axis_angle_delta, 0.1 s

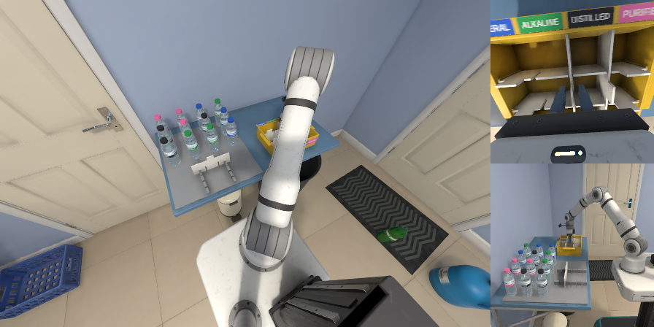R 467 -439 76, 0 0 -100, -7 -100 0, 24. Base. Camera -12 112 692, 52 -30 -80, -50 -86 0

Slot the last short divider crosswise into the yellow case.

position: 0.0 0.0 3.8; rotation: -0.01 -0.01 -1.00 2.8
